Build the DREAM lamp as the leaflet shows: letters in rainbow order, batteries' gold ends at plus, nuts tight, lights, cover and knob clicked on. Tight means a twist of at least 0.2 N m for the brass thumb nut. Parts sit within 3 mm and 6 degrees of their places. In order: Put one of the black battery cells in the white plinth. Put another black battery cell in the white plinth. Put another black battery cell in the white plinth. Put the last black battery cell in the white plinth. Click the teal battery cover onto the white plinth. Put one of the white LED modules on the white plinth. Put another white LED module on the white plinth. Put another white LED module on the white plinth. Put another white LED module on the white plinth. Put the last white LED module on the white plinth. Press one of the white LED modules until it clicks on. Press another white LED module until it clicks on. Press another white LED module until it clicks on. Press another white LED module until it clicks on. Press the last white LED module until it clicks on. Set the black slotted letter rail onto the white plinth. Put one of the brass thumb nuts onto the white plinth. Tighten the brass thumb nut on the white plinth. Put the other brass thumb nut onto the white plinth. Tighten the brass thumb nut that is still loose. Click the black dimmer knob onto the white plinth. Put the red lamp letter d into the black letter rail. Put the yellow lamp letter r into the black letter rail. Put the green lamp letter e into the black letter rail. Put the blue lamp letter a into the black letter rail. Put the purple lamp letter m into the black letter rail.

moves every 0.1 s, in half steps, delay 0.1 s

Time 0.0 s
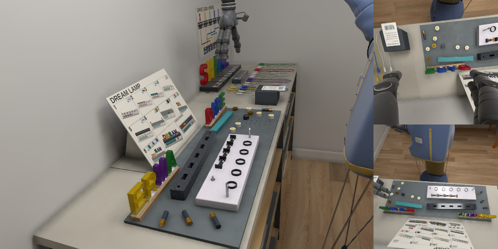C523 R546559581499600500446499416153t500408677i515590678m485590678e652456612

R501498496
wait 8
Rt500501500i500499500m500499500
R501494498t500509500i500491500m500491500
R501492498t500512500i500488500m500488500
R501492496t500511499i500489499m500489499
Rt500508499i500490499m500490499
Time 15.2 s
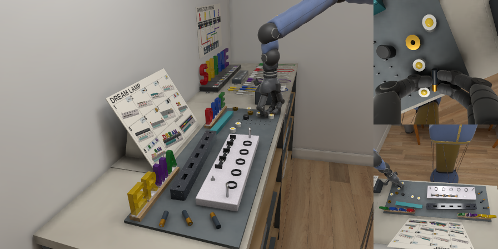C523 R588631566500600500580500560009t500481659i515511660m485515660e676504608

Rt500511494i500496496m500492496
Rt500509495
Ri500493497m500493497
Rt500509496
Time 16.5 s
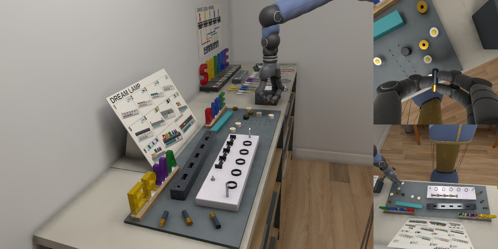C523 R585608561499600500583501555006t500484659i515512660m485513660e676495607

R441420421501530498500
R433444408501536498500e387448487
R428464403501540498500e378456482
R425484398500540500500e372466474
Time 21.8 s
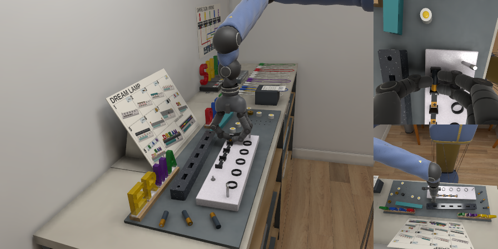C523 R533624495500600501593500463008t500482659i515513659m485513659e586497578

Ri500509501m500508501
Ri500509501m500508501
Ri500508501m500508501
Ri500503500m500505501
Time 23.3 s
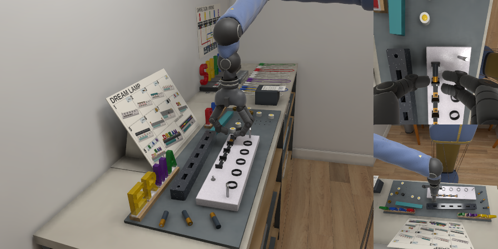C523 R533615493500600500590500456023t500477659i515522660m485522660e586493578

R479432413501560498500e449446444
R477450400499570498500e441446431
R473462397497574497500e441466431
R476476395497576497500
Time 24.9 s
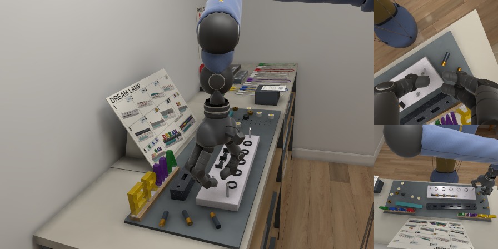C523 R510612404494600497409493458023t500477659i515522660m485522660e538492505

R490552447499538504500
R496542472499522504500
R499528489
R501514498499502502500
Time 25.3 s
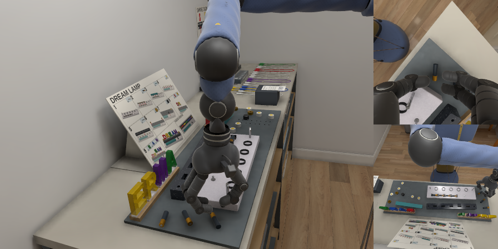C523 R508621397492600498403492476023t500477659i515522660m485522660e535501497

R502506499
R502502499e500500500
Re501498504
hold
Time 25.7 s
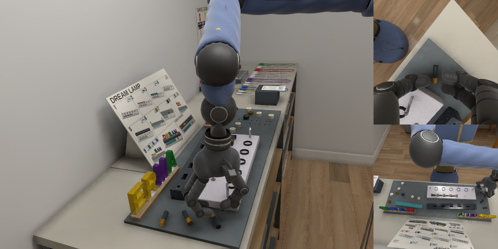C523 R508622397491600498403491476023t500477659i515522660m485522660e535502497

hold
hold
hold
R498508499
R496518499500502500500
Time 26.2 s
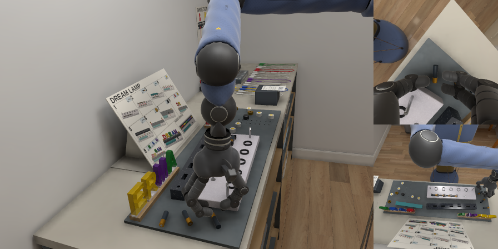C523 R508622397491600498403491476023t500477659i515522660m485522660e535501497

R499530498
R501534498
R501528498
R501518498500500500500
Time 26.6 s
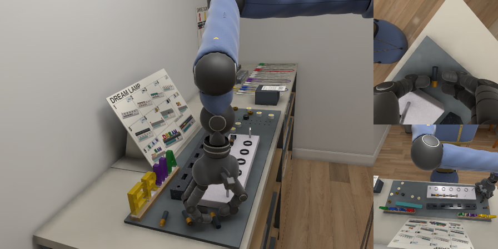C523 R507629397492600498403492477023t500477659i515522660m485522660e535507497

hold
hold
Rt500505500i500496500m500496500
Ri500495500m500495500
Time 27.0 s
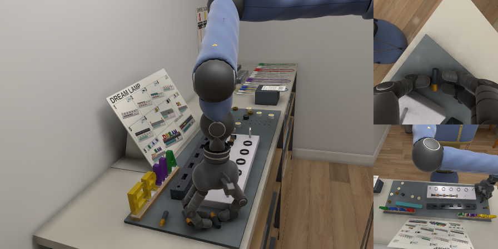C523 R507631397492600498403492477023t500477659i515522660m485522660e535508497

Rt500505500i500495500m500495500
Rt500504500i500495500m500495500
Ri500495500m500495500
Rt500503500i500495500m500495500
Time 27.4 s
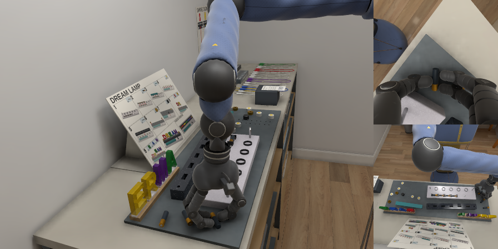C523 R507631397492600498403492477011t500483659i515516660m485516660e535508497

Rt500500499i500495500m500495500
Rt500501498i500499499m500499499
Rt500505496i500497497m500497497
Rt500508495i500495496m500495496
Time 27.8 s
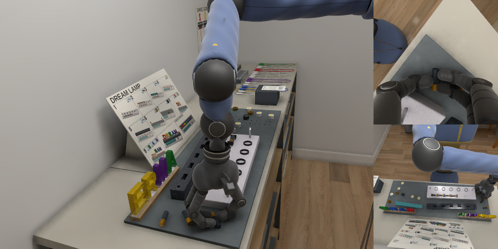C523 R507631397492600498403492477007t500483658i515513660m485513660e535508497

Rt500508496m500494497
Rt500509495i500494497
hold
Ri500493497m500493497
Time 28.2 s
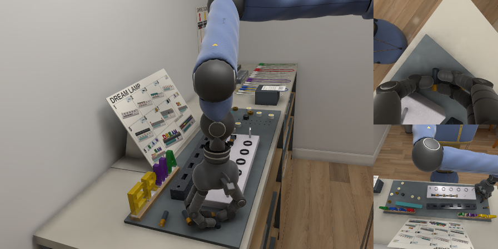C523 R507631397492600498403492477007t500484658i515513659m485513660e535508497

hold
R501496498
R501482498e501484498
R502460501500496500500
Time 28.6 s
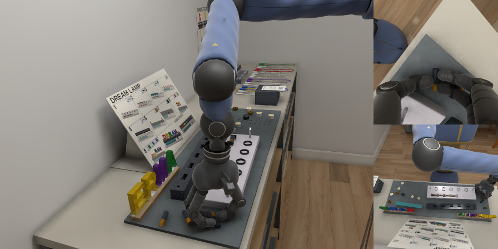C523 R507630397492600498403492477006t500484658i515513660m485513660e535508497

R506428514500484500500
R509406534501468498500
R511406557501444498500e525420565
R517418573501424498500e534416578
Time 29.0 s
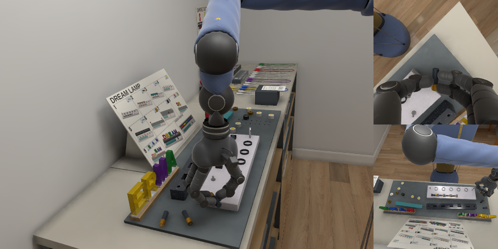C523 R509613404493600496411492455006t500484658i515513660m485513660e538492505

R518438582503416497500
R520456585503414497500
R518470582503414497500
R518480582503414497500e538458565
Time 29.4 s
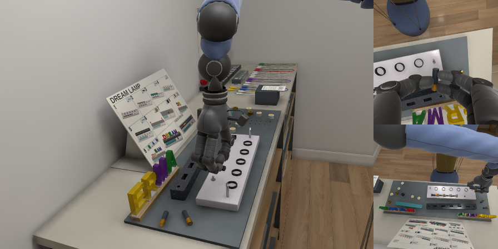C523 R513602421497600495454494411006t500484658i515513660m485513660e546479522

R518488582505414497500e536458556
R519494580504414499500e535464552
R519500580504416499500e535470552
R519506580502416499500e535472545
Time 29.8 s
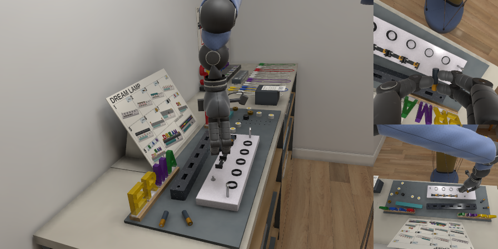C523 R517601440500600497516497401006t500484658i515513660m485513660e554471533

R519512580502414501500
R519518580504414501500
R519526580503416503500e532490542
R517536578503418503500e530496542
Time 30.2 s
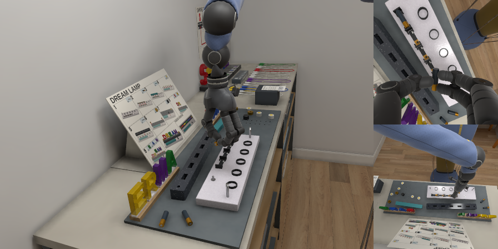C523 R520606457501600499571499429006t500484658i515513660m485513660e562467543

R517546565501430502500e521510535
R513550549502446501500
R507542527502468501500
R504530509502486501500
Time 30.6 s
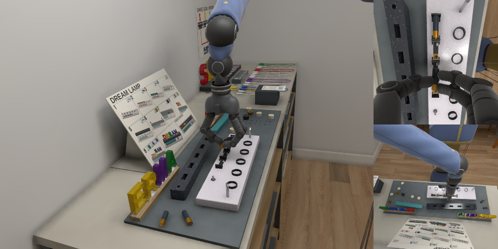C523 R523616469500600500593500463006t500484658i515513660m485513660e564470548

R502516499
R501506498
R501500498
hold
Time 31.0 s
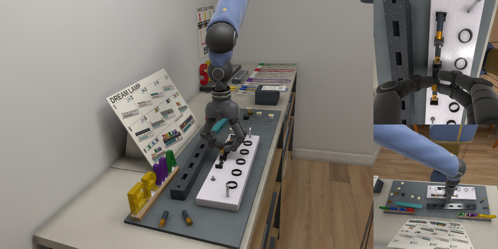C523 R523618469500600500594500465006t500484658i515513660m485513660e564471548

hold
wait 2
R503500497493500502500
R504502495488500505500
R505502495486502506500
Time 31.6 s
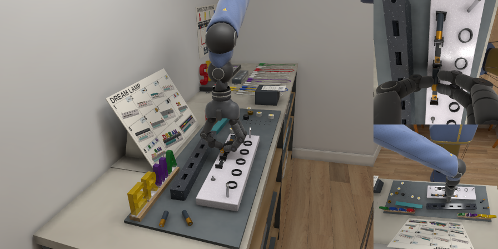C523 R523619469500600499594500465006t500484658i515513660m485513660e565472549

R504502495484502506500
R503504497488502505500
R502506501495500503500
R502506501
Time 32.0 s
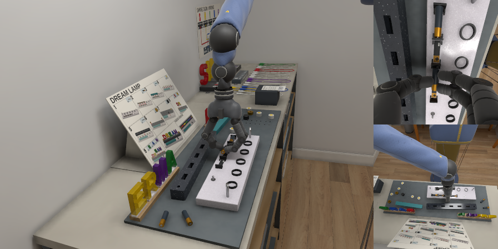C523 R524620469495599489593500464006t500484658i515513660m485513660e570477558

R503506503502500499500
R502508501511500497500e476492468
R501510496518500495500
R500510494519500493500
